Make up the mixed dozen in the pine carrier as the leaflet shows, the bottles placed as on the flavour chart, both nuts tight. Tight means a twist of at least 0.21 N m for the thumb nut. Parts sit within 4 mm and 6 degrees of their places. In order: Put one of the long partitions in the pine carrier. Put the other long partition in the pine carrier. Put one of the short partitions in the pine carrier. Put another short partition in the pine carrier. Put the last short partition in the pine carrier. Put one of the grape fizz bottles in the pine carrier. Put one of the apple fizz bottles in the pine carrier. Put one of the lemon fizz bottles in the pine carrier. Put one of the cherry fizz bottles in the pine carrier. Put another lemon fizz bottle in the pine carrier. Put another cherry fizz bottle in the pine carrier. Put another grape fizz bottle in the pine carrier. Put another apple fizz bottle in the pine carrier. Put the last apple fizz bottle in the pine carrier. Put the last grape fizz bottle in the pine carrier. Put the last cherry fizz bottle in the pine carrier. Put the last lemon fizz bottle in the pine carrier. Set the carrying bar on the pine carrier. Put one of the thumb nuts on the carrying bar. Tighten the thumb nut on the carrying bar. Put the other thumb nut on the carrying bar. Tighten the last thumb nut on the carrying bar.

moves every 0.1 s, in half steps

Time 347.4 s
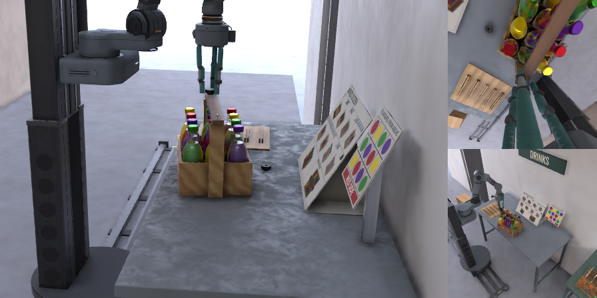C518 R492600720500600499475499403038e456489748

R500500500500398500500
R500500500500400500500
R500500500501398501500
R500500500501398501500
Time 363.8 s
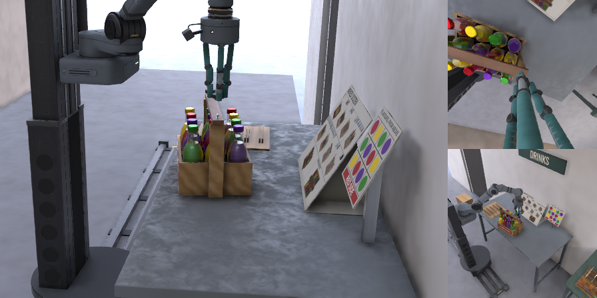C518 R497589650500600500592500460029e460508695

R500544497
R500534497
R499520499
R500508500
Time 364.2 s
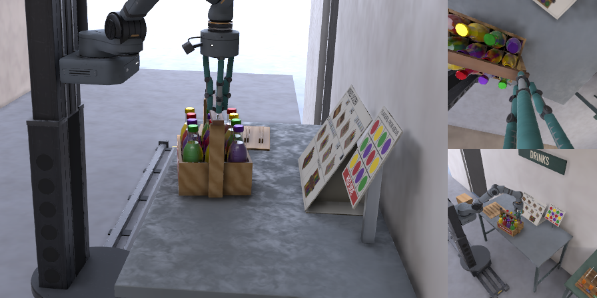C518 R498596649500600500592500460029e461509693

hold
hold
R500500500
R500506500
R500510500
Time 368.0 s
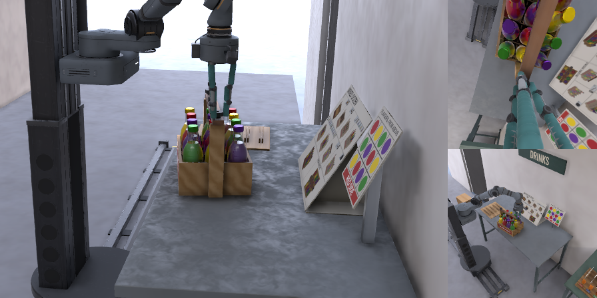C518 R497599649500600499553500585029e469520701

R503504500501564501500
R503504500501538501500
hold
hold
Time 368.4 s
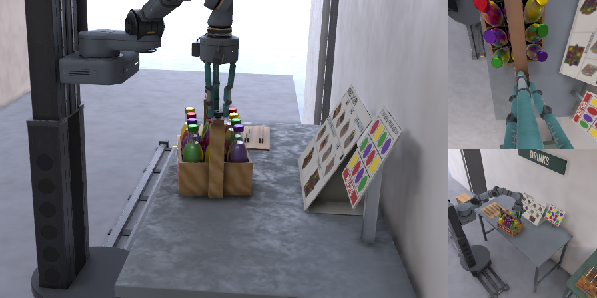C518 R497599649500600499576500565029e469521701

R501502499500500500500
hold
hold
hold
R500500500
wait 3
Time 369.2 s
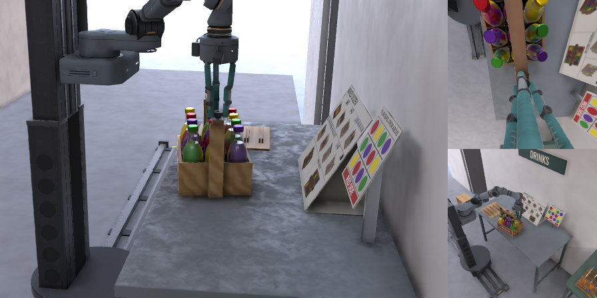C518 R497599649500600499576500565029e469521701

R501500499500500500514
R501500499500500500509
hold
hold
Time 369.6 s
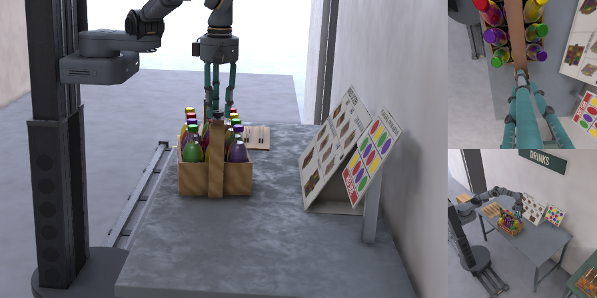C518 R497599649500600499576500565038e469521701

hold
R499502501500484500500
R501502501501458501500
R501502501501432501500
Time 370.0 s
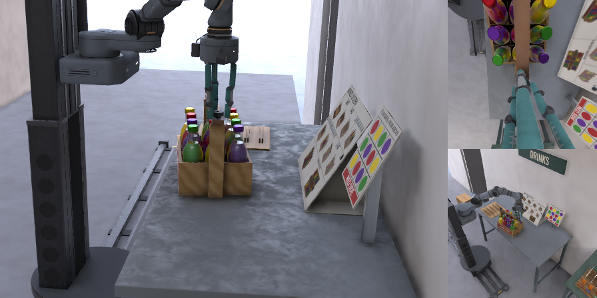C518 R497599649500600500565500576038e469521701

R501502501500412500500
R500500500500402497500
R500498500501398499500
R499500499500398500500
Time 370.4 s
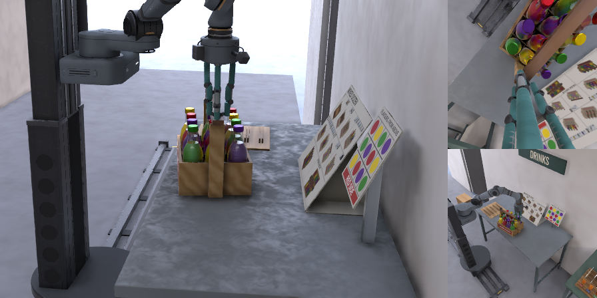C518 R498600649500600500499500600038e468518700

R500500500500396500500
R500500500501396499500
R500498500501396499500
R499498499500396500500
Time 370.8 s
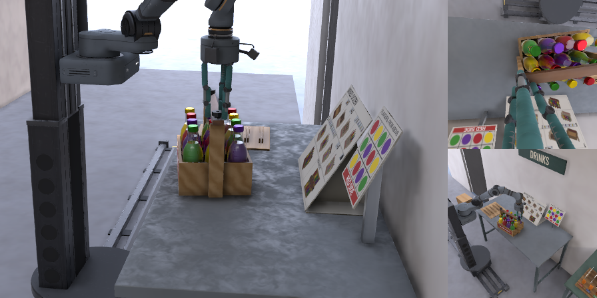C518 R498600649500600500428500569038e467515699

R500500500499396499500
R501500501501398499500
R500500500501398499500
R499500499501396499500
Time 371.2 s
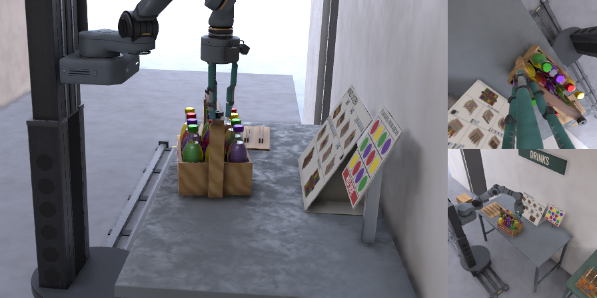C518 R498600649500600500400500496038e466513698

R500500500500396500500
R500500500500396500500
R500500500500396500500
R499500501501398499500
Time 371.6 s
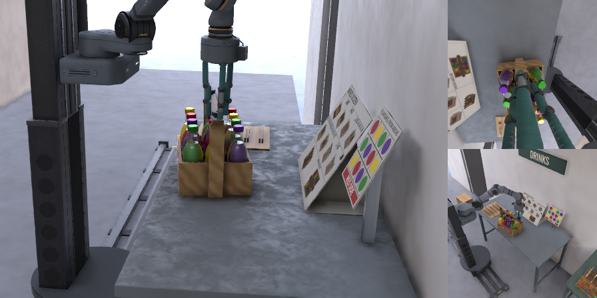C518 R498600649500600499433499426038e465511696

R500500500501398499500
R500498500500396500500
R500500500500396500500
R500500500500396500500
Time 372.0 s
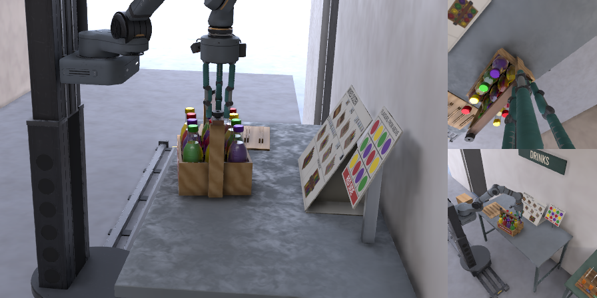C518 R498599649500600499506499400038e463510695

R499500499500398500500
R500500500500398500500
R500500500503400500500
R500500500503410500500
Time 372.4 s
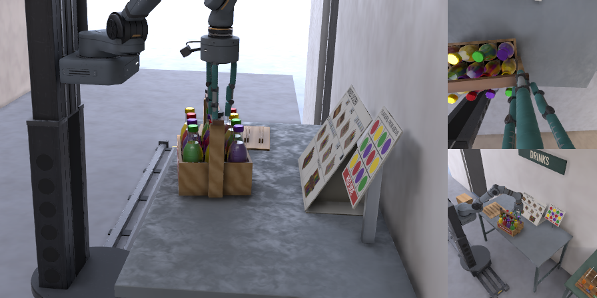C518 R498599649500600500575500434038e462510693

R499500499500426500500
R500500500499452499500
R500500503500480500500
hold
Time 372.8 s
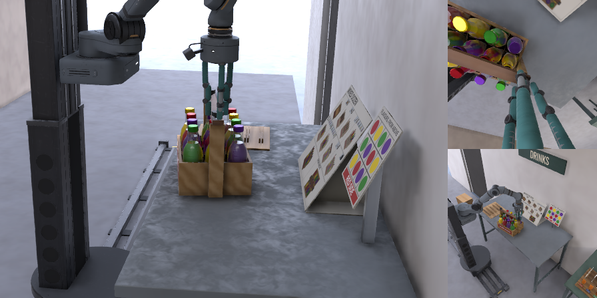C518 R498599650500600500594500467038e461510693

hold
R499500499500502500488
hold
R500500500
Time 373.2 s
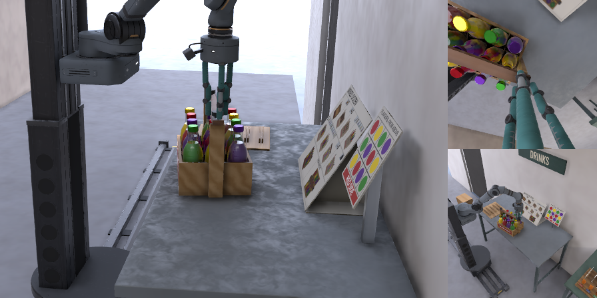C518 R497599649500600500594500466036e461510693

hold
R500500500
hold
R500500500500500500494
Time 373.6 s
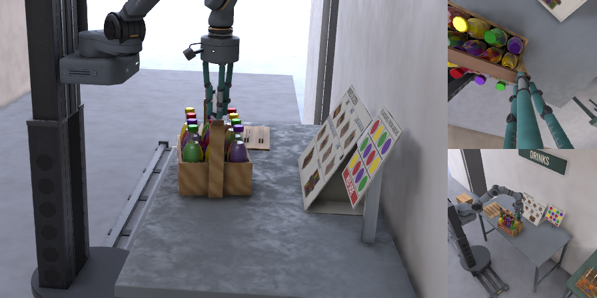C518 R498599649500600500594500466030e461510693

R500500500500516500500
R500500500500542500500
R500500500500568500500
R500500500500588500500
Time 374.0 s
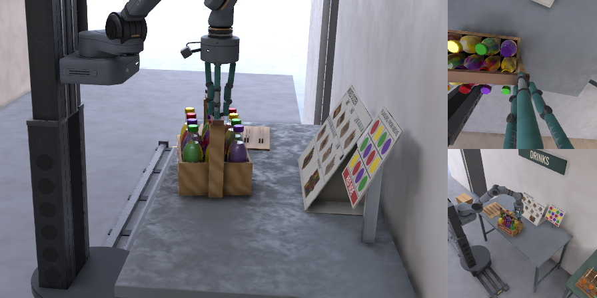C518 R498599649500600500574500433029e461510693

R500500500500598500500
R500500500500602500500
R500500500500604500500
R499500501500602500500
